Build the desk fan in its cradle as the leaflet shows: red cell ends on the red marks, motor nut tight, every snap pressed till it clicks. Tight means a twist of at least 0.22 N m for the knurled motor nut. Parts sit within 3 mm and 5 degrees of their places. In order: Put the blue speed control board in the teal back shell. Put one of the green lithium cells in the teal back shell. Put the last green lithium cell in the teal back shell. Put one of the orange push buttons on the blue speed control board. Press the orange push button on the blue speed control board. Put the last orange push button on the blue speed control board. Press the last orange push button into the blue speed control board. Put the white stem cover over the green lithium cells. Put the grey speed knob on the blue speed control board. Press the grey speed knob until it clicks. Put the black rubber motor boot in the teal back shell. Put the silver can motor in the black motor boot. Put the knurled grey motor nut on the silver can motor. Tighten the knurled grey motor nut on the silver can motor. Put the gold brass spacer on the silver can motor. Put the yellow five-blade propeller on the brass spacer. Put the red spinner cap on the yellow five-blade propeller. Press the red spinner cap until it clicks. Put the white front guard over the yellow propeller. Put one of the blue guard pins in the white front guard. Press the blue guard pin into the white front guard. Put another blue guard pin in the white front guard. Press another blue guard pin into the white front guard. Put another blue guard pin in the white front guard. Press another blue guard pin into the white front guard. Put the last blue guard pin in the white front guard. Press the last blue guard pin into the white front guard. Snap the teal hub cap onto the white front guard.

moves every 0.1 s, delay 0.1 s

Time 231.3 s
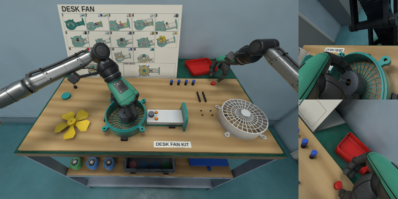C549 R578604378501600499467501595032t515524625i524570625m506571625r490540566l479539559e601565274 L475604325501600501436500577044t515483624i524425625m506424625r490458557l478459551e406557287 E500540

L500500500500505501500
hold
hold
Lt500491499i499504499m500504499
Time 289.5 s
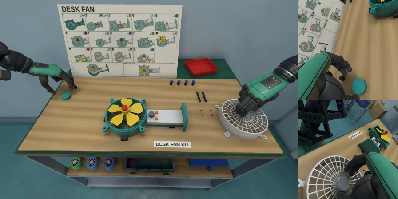C549 R587600323501600500405501467041t515519624i524575626m507575625r490540566l479539559e617559254 L402603356500600501413501451051t514486625i523420626m506420626r490460566l478461559e380545265 E500540

Rt500504500i500494500m500496500
R500501500t500503500i500494500m500496500
Rt500503500i500494500m500496500
Rt500503500i500494500m500496500
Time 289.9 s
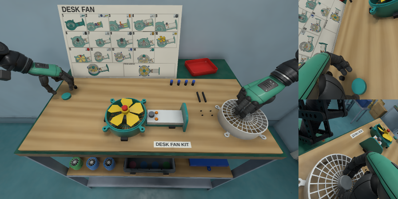C549 R587601323501600500405501467030t515524624i524568626m507569625r490540566l479539559e617560254 L402603356501600501413501451051t514486625i523420626m506420626r490460566l478461559e380546265 E500540

Rt500504500i500499499m500498500
Rt500502500i500497499
Rt500510498i499494498m500496498r500500498l500500498
Rt501517496i499489498m499492497r500500497
R500499500t501519494i498489497m499491496l501500497
R500491500t502519495i498488497m499490497r500500497
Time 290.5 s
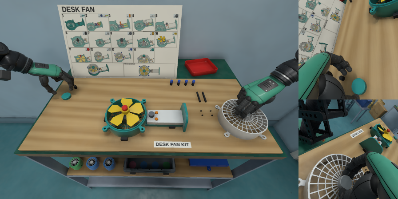C549 R587601323501600500405501467025t515526624i524566626m506567625r490540564l479539558e617560254 L402603356501600501413501451051t514486625i523420626m506420626r490460566l478461559e380546265 E500540

R498480500t502519494m500490497r500500497l501501498
R489467500r500500497l500500498
R477459500500499500500r500500497l500500498
R463460500
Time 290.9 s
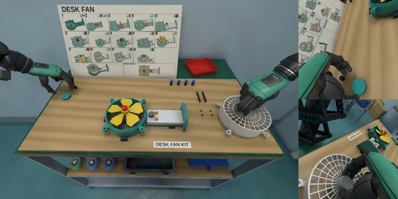C549 R584592323501600500405501467025t515526624i524565626m506566625r490540561l479540555e616558256 L402603356500600501413501451051t514486625i523420626m506420626r490460566l478461559e380546265 E500540

R453467500r500501497l500501498
R446476500
R443481501500499500500
R442486501r499501498l500501498
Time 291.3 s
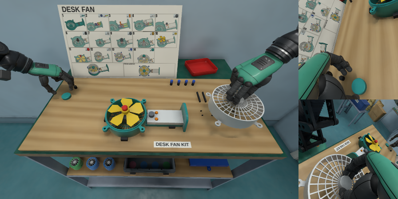C549 R565580324501600500406501467025t515526624i524565626m506566625r491541558l479541553e611560264 L402603356500600501413501451051t514486625i523420626m506420626r490460566l478461559e380546265 E500540

R441489501500499501500
R441493501500499501500e477505526
R440495501r500502499
R440496500
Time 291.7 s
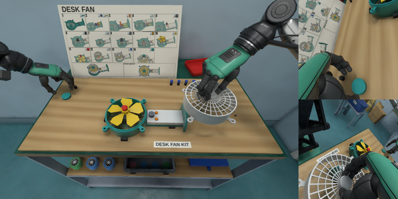C549 R541576324501600499406501465025t515526624i524565626m506566625r490542556l478541551e601562275 L402603356500600501413501451051t514486625i523420626m506420626r490460566l478461559e380546265 E500540

R440496500500499501500
R441497501
R440498501
R440500501501499500500
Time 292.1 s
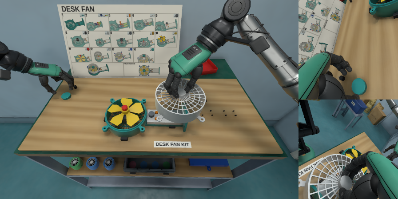C549 R516575324501600499407501464025t515526624i524565626m506566625r490543556l478541551e587563286 L402603356500600501413501451051t514486625i523420626m506420626r490460566l478461559e380545264 E500540

R440502500
R441505501
R442509501
R448516501501499501500
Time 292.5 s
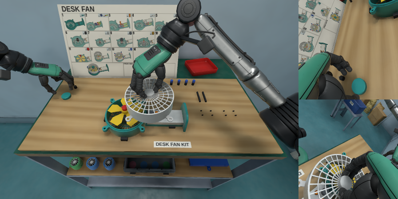C549 R492576325502600500407501463025t515526624i524565626m506566625r490543556l478541551e570563293 L402603356500600501413501451051t514486625i523420626m506420626r490460566l478461559e380545264 E500540

R456521501
R473523501
R488520501
R498513501
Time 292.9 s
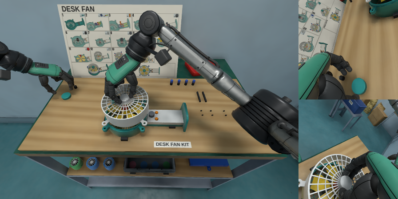C549 R477584325502600500407502462025t515526624i524565626m506566625r490543556l478541551e561565293 L402603356501600501413501451051t514486625i523420626m506420626r490460566l478461559e381545264 E500540

R500505500500500501500
hold
hold
R500502500500501501500
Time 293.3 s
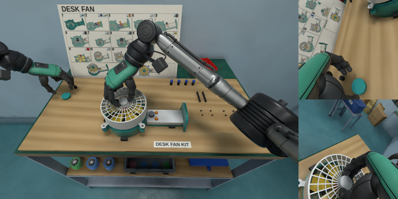C549 R476587325501600500407501462025t515526624i524565626m506566625r490543556l478541551e561566293 L402603356500600501413501451051t514486625i523420626m506420626r490460566l478461559e380545264 E500540

R501505500
R501507500499501501500
R500507500
R500506500
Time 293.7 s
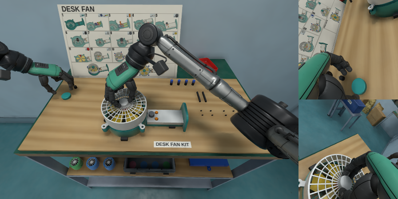C549 R476589325500600499407499463025t515526624i524565626m506566625r490543556l478541551e562567292 L402603356500600501413501451051t514486625i523420626m506420626r490460566l478461559e380545264 E500540

R500504499
hold
hold
hold
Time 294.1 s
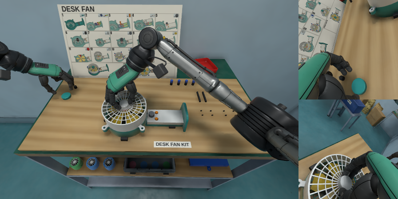C549 R476590325499600499407499463026t515525624i524565626m506567625r490543556l478541551e562568292 L402603356500600501413501451051t514486625i523420626m506420626r490460566l478461559e380546265 E500540

R500501500t500510498i499494499m500495499
Rt499500500i500499500m500499500
Rt500499500i500501500m500501500
Rt500499500i500502500m500502500
Rt500498500i500502500m500502500
Rt500497500i500503500m500503500
Rt500492500i500510499m500507500r500498504l500500502
Rt500491500i500511499l500499503
Rt500491501i500507500r500498507l501498506
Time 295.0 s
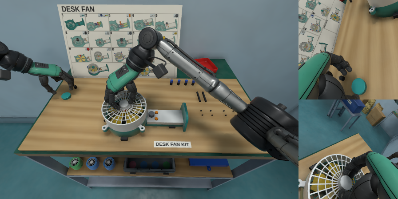C549 R476590325499600499407499463037t515521624i524573625m506573625r490542558l478541552e562568292 L402603356501600501413501451051t514486625i523420626m506420626r490460566l478461559e380545265 E500540

Rt500493500i500501500r500500504l500499503
R501497500i500498500r500500504
R502490501500501500500l500500502e502493503
R507482507500506500500t500508500i500495500m500495500r500499503l501499504
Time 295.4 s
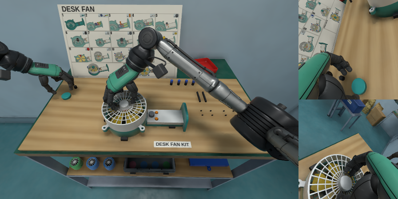C549 R476590325500600499407499463047t515513624i524576625m506575625r490541563l478540556e562567292 L402603356501600501413501451051t514486625i523420626m506420626r490460566l478461559e380545264 E500540

R517479517500514500500t500513500
R527485527500522500500t500512500i500496500m500495500
R534494535500528500500t500504500i500495500m500495500
R536503538500530500500t500502500
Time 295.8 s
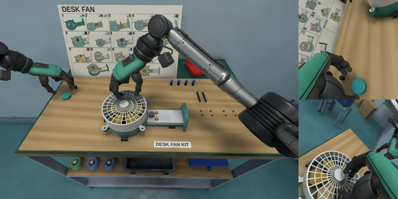C549 R484583333500600499401500485031t515525624i524571625m506570625r490540566l479539560e570565292 L402603356501600501413501451051t514486625i523420626m506420626r490460566l478461559e380546265 E500540

R537507538500531500500i500499500m500498499
R537510537501531499500t501508498i499497499m500496498r500500499l500500499
R537512537501530499500t500499500i499500500m500499500r500500501l500501500
R536513538501530499500t500505499i500497500m500497500r500500499l500500499
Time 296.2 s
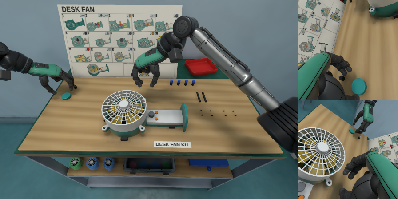C549 R499586349500600500404500528022t516529623i523567625m506565624r490540565l479539559e579566288 L402603356501600501413501451051t514486625i523420626m506420626r490460566l478461559e380546265 E500540

R536514538500530500500t501510498i500494499m500495499r500500497l500500497
R536515537500530500500t500499500i500501500m500501500r499500500l500500501
R535515537500530499500t499495502i500502501m500504501r500500501
R533515535501529499500t499493502r500500502l500500502
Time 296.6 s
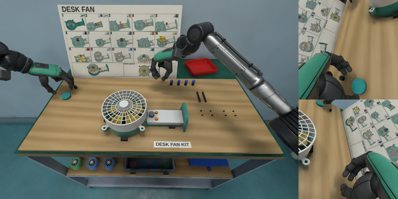C549 R514592364500600499424500565018t516532623i523565625m506564624r490540565l478539559e582566286 L402603356501600501413501451051t514486625i523420626m506420626r490460566l478461559e380546265 E500540

R530515532501526499500
R524516525501520500500
R515514516501513500500
R507511507
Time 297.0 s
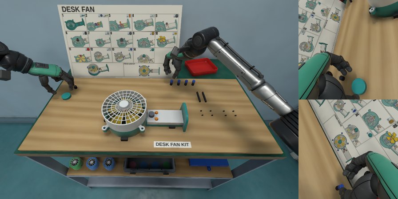C549 R525598376500600500449500586025t515527624i523567626m506567625r490540566l478539560e582567286 L402603356500600501413501451051t514486625i523420626m506420626r490460566l478461559e380546265 E500540

R502505502500502499500
hold
hold
hold
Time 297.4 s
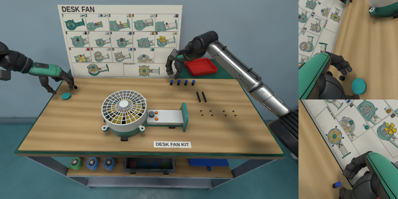C549 R526600377501600500452501588025t515527624i523567626m506567625r490540566l478539560e582567286 L402603356501600501413501451051t514486625i523420626m506420626r490460566l478461559e380546265 E500540

R500506499e502500499
R500513499e502502498
R500518500
R499519500t500503500i500496500m500497500
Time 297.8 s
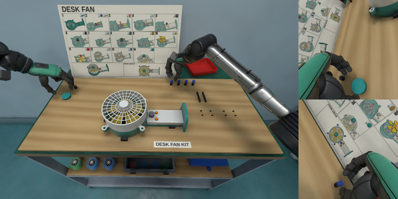C549 R526604377501600500452501587025t515527624i523567626m506567625r490540566l478539560e582568286 L402603356501600501413501451051t514486625i523420626m506420626r490460566l478461559e380546265 E500540

R499514500t500505500i500494500m500495500
R500509500t500505500i500494500m500495500
Rt500504500i500493500m500495500
Rt500504500i500493500m500495500
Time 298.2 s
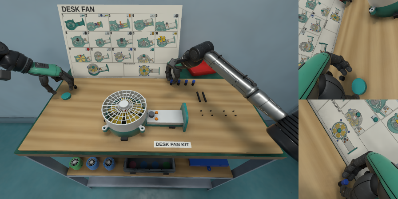C549 R526609377501600500452501587013t515532624i524560626m506561625r490540566l478539560e582570285 L402603356501600501413501451051t514486625i523420626m506420626r490460566l478461559e380546265 E500540

Rt500504500i500493499m500495500
Rt500504500i500493499m500495500
Rt500499500i500498499m500495500
Rt500503499i499498499m500499499
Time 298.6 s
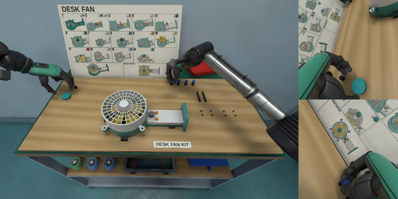C549 R526609377501600500451501587007t515534625i524554626m506557626r490540566l478539560e582570285 L402603356501600501413501451051t514486625i523420626m506420626r490460566l478461559e380546265 E500540

Rt501508497i499497498m500498498r500500499l501500498
R500496499i499497499r500500497
R500489499l501500497
R496480495t501506499i499496499r500500497
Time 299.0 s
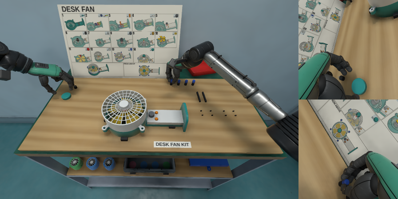C549 R526607376501600500451501587006t515535624i524555626m506557625r490540564l479539558e582569285 L402603356500600501413501451051t514486625i523420626m506420626r490460566l478461559e380546264 E500540

R489474487m500497499r500500497l500500498
R479473477r500500497l500500498
R472478469
R467485464t501508497i499495498m499496498r500501498l500501498
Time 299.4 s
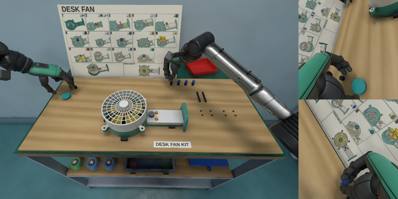C549 R519597368501600500452500588006t515535625i524555626m507557625r490540560l479539555e583569285 L402603356501600501413501451051t514486625i523420626m506420626r490460566l478461559e380546265 E500540

R465489462r500501498
R464491461t501509497r500501498l501501498
R464492461r500501498l500501498
R467494463e492503502
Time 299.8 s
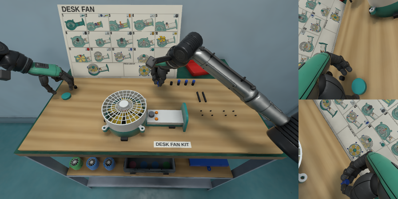C549 R502593351501600500452500588005t515536624i524554625m506557625r490541558l479541552e581571284 L402603356501600501413501451051t514486625i523420626m506420626r490460566l478461559e380546265 E500540

R470496466r499501498
R476500474
R485506484
R493507492r500502499l500501499
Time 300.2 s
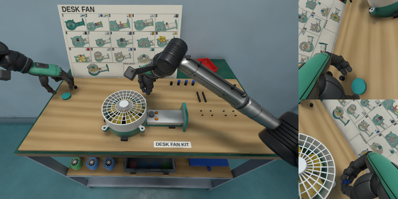C549 R494594342501600500452500587005t515536624i524554625m506557625r490542556l478541552e578573285 L402603356501600501413501451051t514486625i523420626m506420626r490460566l478461559e380546265 E500540

R498504497t501506499i499497499m500497499r500501500
Rr500500501l501500501
R500500500
Rr500500502
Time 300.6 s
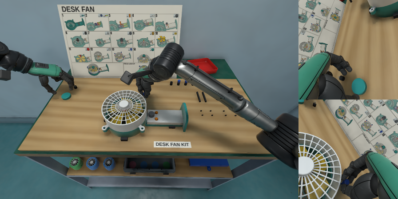C549 R494595341501600500451501587005t514535624i524554625m506557625r490542557l479541552e578573284 L402603356501600501413501451051t514486625i523420626m506420626r490460566l478461559e380546265 E500540

hold
R498502499
R496505498499500499500
R496507498
R498507500
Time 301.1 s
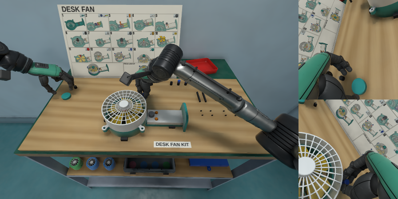C549 R493596341502600499451502587006t514535625i524554625m506557625r490542558l479541553e576574285 L402603356500600501413501451051t514486625i523420626m506420626r490460566l478461559e380546265 E500540

R500507500
R501507500
R501505499
R500505500
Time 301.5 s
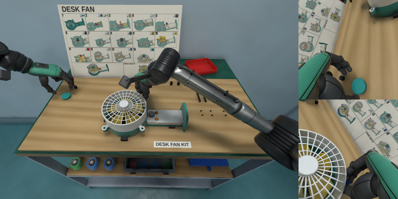C549 R493599341502600499451502587005t515535624i524554625m506557625r490542558l479541553e577575284 L402603356500600501413501451051t514486625i523420626m506420626r490460566l478461559e380546265 E500540

Rt502507498i499496499
Rt502508497m500496498r500500499
Rt502509497i499495498r500500498l500500499
hold
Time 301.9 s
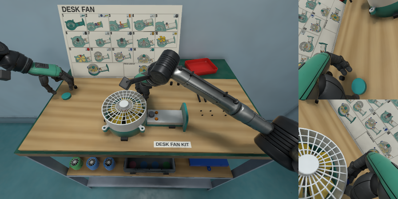C549 R493599341502600499451502587005t515536624i524554626m506557625r490542558l479541552e577575284 L402603356501600501413501451051t514486625i523420626m506420626r490460566l478461559e380546265 E500540

hold
Rt500504499i499498499m500498499
Rt499500500i500500501m500500501r500500501l500500501
Rt500499500i500501500m500501500
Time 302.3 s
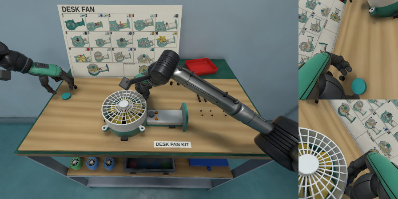C549 R493599341502600499451502587005t515535624i524554625m506557625r490542557l478541552e577575284 L402603356501600501413501451051t514486625i523420626m506420626r490460566l478461559e380546265 E500540

Rt500498500i500502500m500502500
Rt500498500i500502500m500502500
Rt500497500i500503500m500503500
Ri500503500m500503500
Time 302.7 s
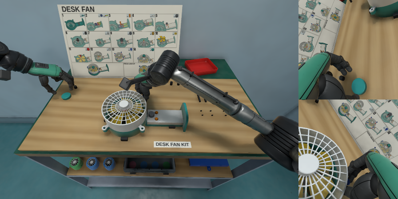C549 R493600341502600499451502587010t515533624i524556626m506559625r490542558l478541552e577575284 L402603356501600501413501451051t514486625i523420626m506420626r490460566l478461559e380546265 E500540

Rt501499500i500506500r500500502l500500502
Rr500500504l501498505
Rm500501500
R500496499r500498505l500499502
